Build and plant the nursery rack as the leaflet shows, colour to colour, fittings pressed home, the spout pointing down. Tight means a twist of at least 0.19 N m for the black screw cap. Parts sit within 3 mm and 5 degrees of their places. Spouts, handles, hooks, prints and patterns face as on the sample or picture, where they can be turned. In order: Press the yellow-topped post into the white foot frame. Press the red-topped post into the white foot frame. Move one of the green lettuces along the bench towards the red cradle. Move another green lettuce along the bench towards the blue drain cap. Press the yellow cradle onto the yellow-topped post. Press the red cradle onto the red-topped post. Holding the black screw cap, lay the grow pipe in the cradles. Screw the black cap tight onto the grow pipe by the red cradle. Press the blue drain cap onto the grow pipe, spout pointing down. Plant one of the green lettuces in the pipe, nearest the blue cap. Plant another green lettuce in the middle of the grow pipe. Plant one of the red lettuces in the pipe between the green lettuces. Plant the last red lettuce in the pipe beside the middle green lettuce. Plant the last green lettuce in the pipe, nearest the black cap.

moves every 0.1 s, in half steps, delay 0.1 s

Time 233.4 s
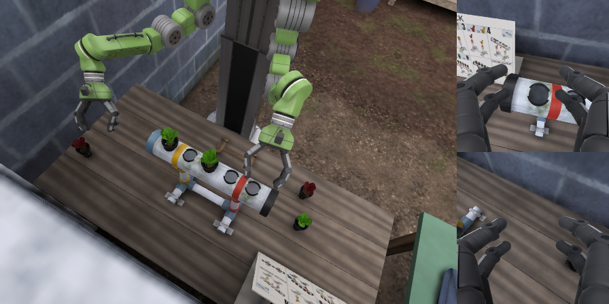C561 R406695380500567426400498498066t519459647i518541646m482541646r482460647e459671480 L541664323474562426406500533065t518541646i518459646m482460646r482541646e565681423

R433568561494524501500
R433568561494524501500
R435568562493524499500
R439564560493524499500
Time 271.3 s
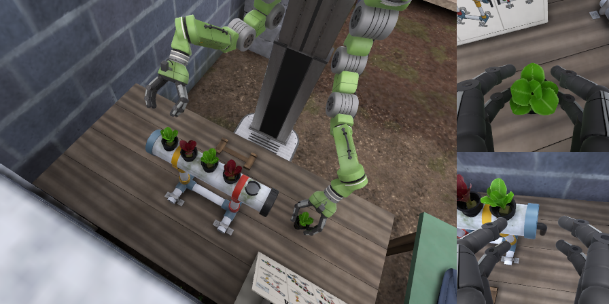C561 R465671385471562427407500537065t519460647i518541647m482541647r482459647e531669480 L591735310452577457433500575044t518530647i518470647m482468647r482532647e630689413

L471400501502520499500m500505499e490464464
L467396501502524499500r500495499e489458456
L464396501502524499500e487452453
Re496504497 L462398502502524499500m500505499
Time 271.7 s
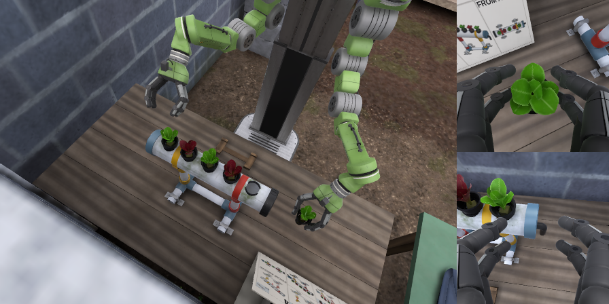C561 R465671386471562427407500537065t519460647i518541647m482541647r482459647e531669480 L585714310447577464444500583045t518530647i518470647m482469647r482532647e629682407

L462400504502526499500
L461398507502528499500r500494500
L462398509501528497500m500506499
L460400510501528497500
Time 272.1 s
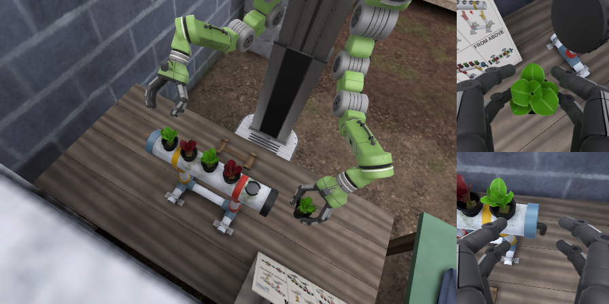C561 R465671386471562427407500537065t519460647i518541647m482541647r482459647e531669480 L576693311442578475460500592045t518530647i518470647m482469647r482531647e625670398

L456402511499530498500r500494499
L453404513500532500500
L449406515502532499500
L439414516499534498500m500507498r500493498
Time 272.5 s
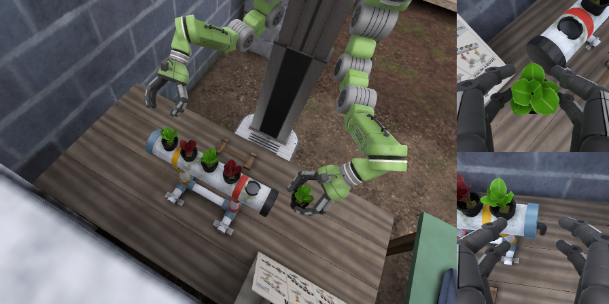C561 R465671386471562427407500537065t519460647i518541647m482541647r482459647e531669480 L567673313439579488481500598045t518530647i518470647m482469647r482531647e621654390

L430424514500534500500
L428438513498532501500
L431452511498528501500
L448470509499522503500e469456475
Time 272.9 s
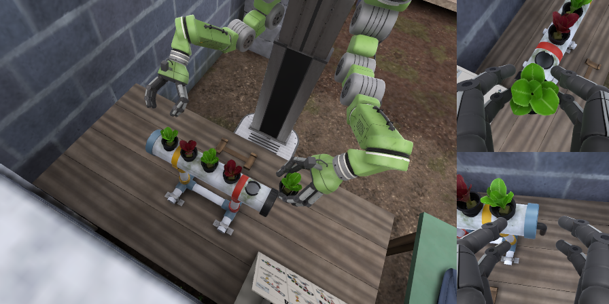C561 R465671386471562427407500537065t519460647i518541647m482541647r482459647e531669480 L553657316439579503505500600045t518530647i518470647m482469646r482531647e613636382

L470480507499514503500
L488490504m500508499
hold
Lr500493499
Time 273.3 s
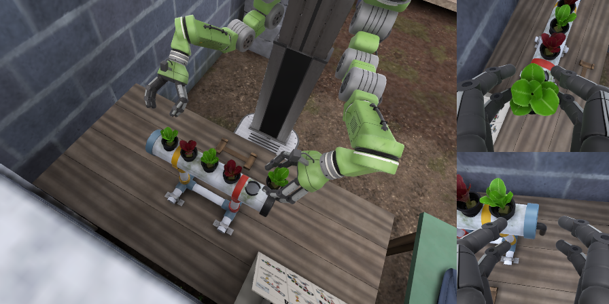C561 R465671386471562427407500537065t519460647i518541647m482541647r482459647e531669480 L545653317439579510517500599045t518530647i518470647m482469646r482531647e609629379

hold
Lr500492499
hold
L502500504r500492498
Lm500508499
